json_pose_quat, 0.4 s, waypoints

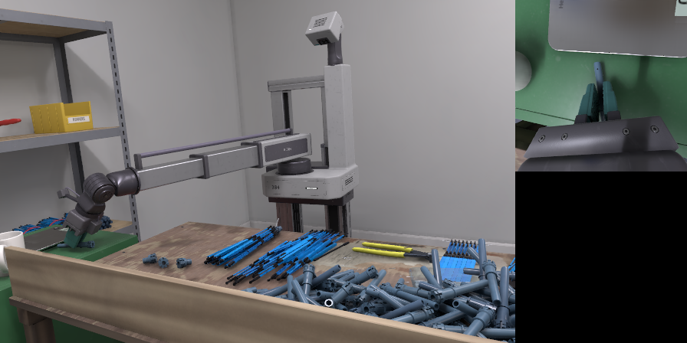R 924 -292 29, 16 -56 -81, -96 -28 0, 11. Base. Camera 1680 775 378, -85 -50 -16, -49 87 -8
{"arm": {"position": [0.924, -0.292, 0.029], "rotation": [0.184, 0.760, -0.573, 0.246], "gripper": 0.011}, "base": [0.000, 0.000, 0.000]}

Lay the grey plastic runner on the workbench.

{"arm": {"position": [0.924, -0.292, 0.072], "gripper": 0.008}}
